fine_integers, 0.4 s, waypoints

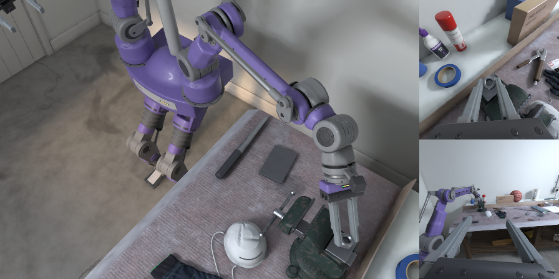R 340 -76 366, 6 99 -11, 99 -8 -14, 80. L 268 874 176, 41 54 -74, 80 -61 0, 28. Camera 697 838 956, -47 -38 -80, -62 78 -1
33971,-7621,36553,-14032,-11494,-10996,8000,26797,87420,17614,-23859,-11824,-9276,2776

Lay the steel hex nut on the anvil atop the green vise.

33974,-7630,36550,-14032,-11493,-10996,8000,26786,87290,15547,-23860,-11819,-9281,0
